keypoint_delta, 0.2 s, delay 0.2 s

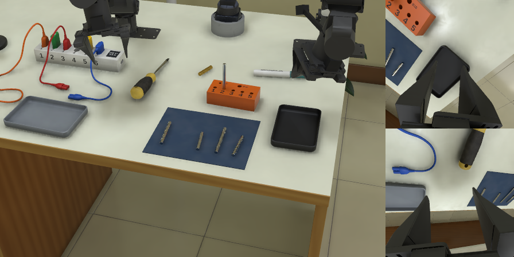R -211 656 1176, 15 96 -23, 98 -13 13, 75. L 238 669 1101, -26 96 12, 95 23 21, 42. Camera 776, -1 60 80, 100 2 0

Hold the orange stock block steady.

R543513499549482442530479503 L476515497448485540466478502
